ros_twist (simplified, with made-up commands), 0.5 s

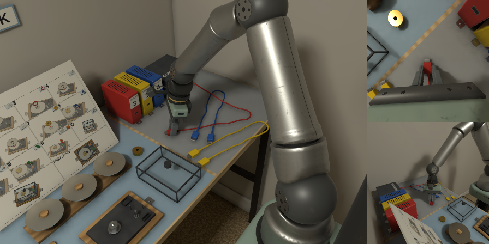R 524 -136 16, 13 17 -98, 78 -62 -1, 20. Base. Camera -43 452 725, 51 -58 -64, -78 -63 -5

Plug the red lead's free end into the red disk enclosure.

twist: {linear: {x: 0.061, y: 0.020, z: 0.082}, angular: {x: 0.00, y: -0.02, z: -0.82}}
gripper: {position: 0.000}
cmd_vel: {linear: {x: 0.000, y: 0.000}, angular: {z: 0.000}}
